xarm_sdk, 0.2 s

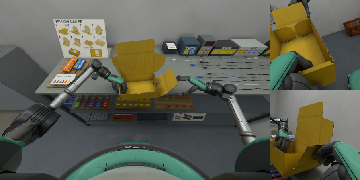R 423 -249 939, 4 75 -66, 67 47 57, 64, tips 15 7 124, 21 85 125, 4 87 125, -12 87 122, -28 89 109. L 434 89 874, -37 -14 -92, -9 99 -11, 5, tips 15 -37 124, 21 -56 125, 4 -57 125, -13 -58 121, -27 -58 110. Base. Head 0 50. Camera 98 -1 1361, 60 0 -80, 0 -100 0
right.set_servo_cartesian([423.4, -249.2, 939.4, 139.0, -29.0, 147.9])
right.set_gripper_position(565)
right.move_thumb(15.1, 7.2, 124.0)
right.move_index(20.9, 85.3, 125.2)
right.move_middle(4.3, 86.6, 125.0)
right.move_ring(-12.5, 87.0, 121.7)
right.move_little(-27.8, 88.9, 109.2)
left.set_servo_cartesian([434.0, 89.1, 873.8, -173.0, -22.4, -177.3])
left.set_gripper_position(44)
left.move_thumb(15.4, -36.8, 124.0)
left.move_index(21.4, -56.4, 124.6)
left.move_middle(4.1, -57.3, 124.8)
left.move_ring(-12.7, -58.3, 121.0)
left.move_little(-27.4, -58.3, 109.8)
base.move(0.0, 0.0, 0.0)
head.move(-0.1, 50.1)

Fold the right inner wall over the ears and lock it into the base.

right.set_servo_cartesian([437.2, -229.8, 949.6, 138.1, -21.0, 156.3])
right.set_gripper_position(572)
right.move_thumb(15.1, 7.1, 124.0)
right.move_index(21.9, 88.3, 125.2)
right.move_middle(4.2, 86.8, 125.0)
right.move_ring(-12.5, 86.5, 121.7)
right.move_little(-27.8, 88.7, 109.2)
left.set_servo_cartesian([431.8, 92.0, 861.9, -174.0, -25.8, -176.5])
left.set_gripper_position(0)
left.move_thumb(15.9, -51.0, 118.5)
left.move_index(20.8, -50.0, 122.5)
left.move_middle(4.5, -54.1, 123.0)
left.move_ring(-12.7, -57.2, 121.1)
left.move_little(-27.1, -56.0, 109.5)
head.move(0.0, 50.0)
